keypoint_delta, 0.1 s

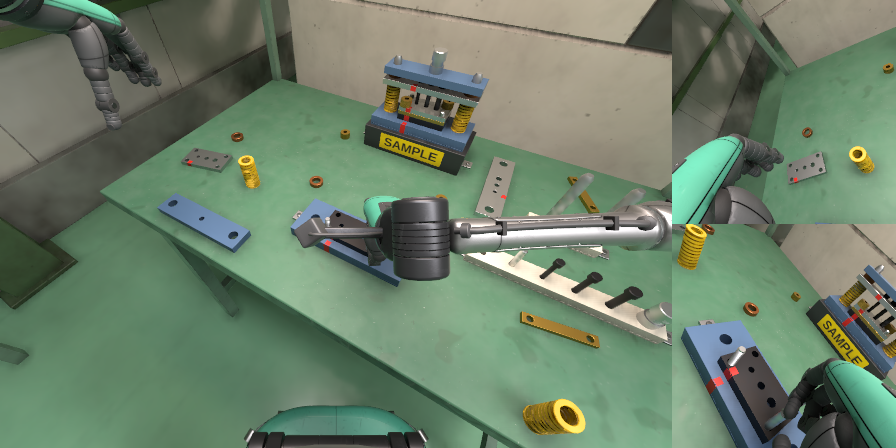R 60 393 264, -1 100 7, 2 -7 100, 7, tips 17 31 106, 18 61 106, 7 44 74, -10 40 66, -21 39 60. L -282 198 381, 0 100 -1, 0 -1 -100, 96, tips 15 12 123, 21 -106 124, 4 -106 125, -13 -107 122, -28 -104 102. Base. Head 0 44. Camera 460, 0 79 62, 100 0 0

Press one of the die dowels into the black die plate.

R502518501502500488502501499t500500500i497511509m500500500r500500499l500500500 L500501503500500499500501499 B500500500
